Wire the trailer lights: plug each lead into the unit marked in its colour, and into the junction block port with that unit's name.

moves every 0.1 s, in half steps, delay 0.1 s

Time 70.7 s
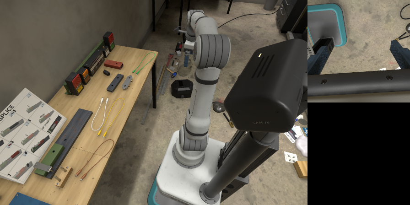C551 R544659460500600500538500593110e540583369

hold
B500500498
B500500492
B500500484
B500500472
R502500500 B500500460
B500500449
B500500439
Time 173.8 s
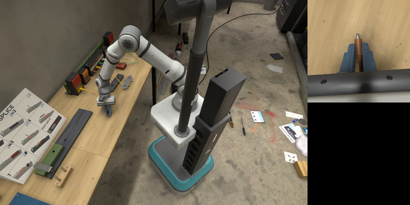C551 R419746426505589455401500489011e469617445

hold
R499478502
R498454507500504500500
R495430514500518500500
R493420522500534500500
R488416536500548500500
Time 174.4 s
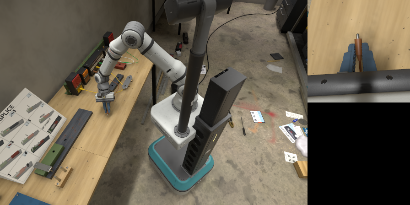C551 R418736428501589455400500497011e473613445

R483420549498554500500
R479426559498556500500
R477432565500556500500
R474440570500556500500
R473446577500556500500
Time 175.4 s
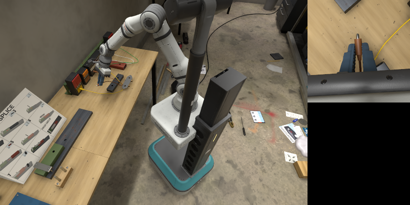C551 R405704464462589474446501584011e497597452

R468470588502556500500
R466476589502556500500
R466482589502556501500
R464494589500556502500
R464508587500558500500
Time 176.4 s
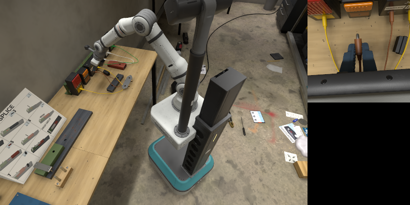C551 R388715501456589513528501596011e483609462

R471610509
R469592508
R469572508
R469550508
R473534507
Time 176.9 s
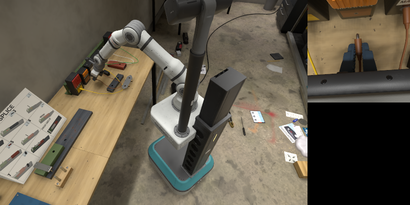C551 R380737503456589513529500596011e470624467

R484516504
hold
hold
hold
hold
R488498503
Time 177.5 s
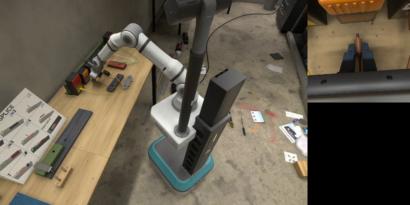C551 R378739504456589513529500596011e468626468

R477498508500498498500
R471498509
R475498508
R481498505
R483500504
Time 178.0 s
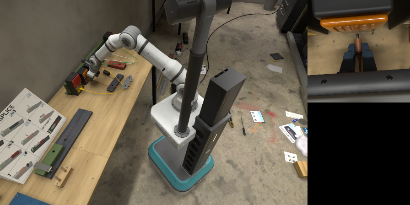C551 R373739505456589513528500596011e466630468

R483500506
R483500506
R479500505500500502500
R477500506
R475500506
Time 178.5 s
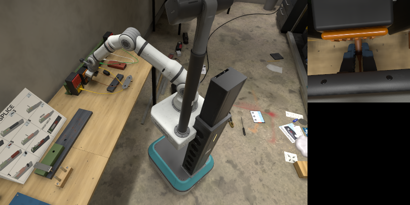C551 R371739506458590512528500596011e465632469

R475502506
hold
hold
R486502503
R492502502
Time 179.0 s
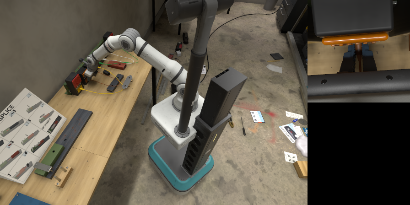C551 R370739506458590512528500596011e464633469

R498502499
R501502498
hold
hold
R501500498500500500519
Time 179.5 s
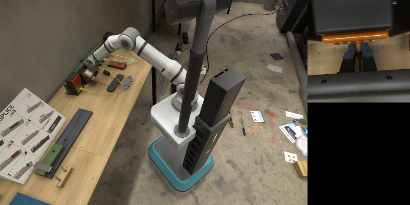C551 R370739506456589513528500596011e465632469

hold
hold
R502500500
hold
hold
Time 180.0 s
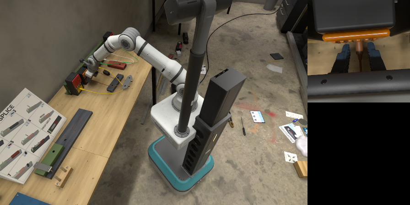C551 R370739506456589513528500596030e465632469

R502494500
R510478498
R521458495
R538432489
R550412484500500500520
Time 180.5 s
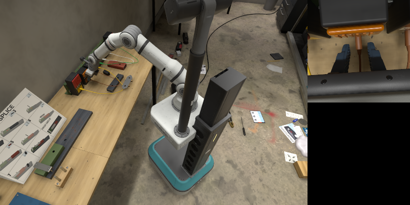C551 R374732505456589513528500596030e469625467

R561400481
R567398479
R571404479
R569412479
R564426482
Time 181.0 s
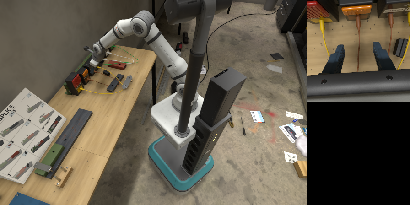C551 R389709501456589513528500596050e483608461

R554440485
R540456488
R531470490
R517484496
hold
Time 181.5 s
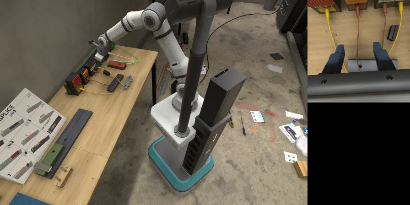C551 R401697497456589513528500596050e498597455

hold
hold
hold
hold
hold
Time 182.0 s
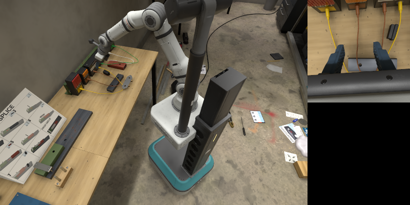C551 R401697497456589513528500596050e498597455

hold
hold
hold
hold
hold
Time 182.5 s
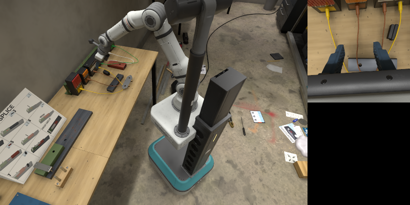C551 R401697497456589513528500596050e498597455

done
